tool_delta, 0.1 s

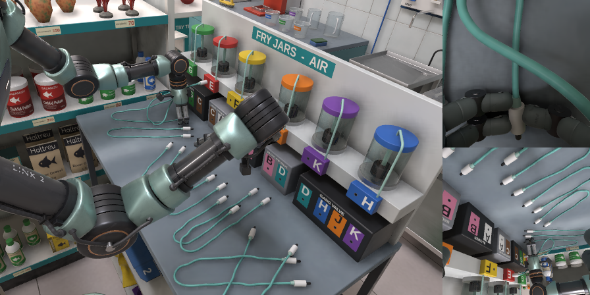R 53 446 618, -14 75 65, -98 0 -21, 126, tips 0 -75 146, 12 74 147, -12 74 147. L -101 667 1070, 9 100 1, -25 1 97, 7, tips 0 13 128, 12 -11 129, -12 -11 130. Base. Camera 1516, 4 59 81, 100 -7 0

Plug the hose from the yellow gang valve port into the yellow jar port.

R500500500500500500500i500500500m500500500 L496495487500500499493t500485490i500512493m500514492 B500500500
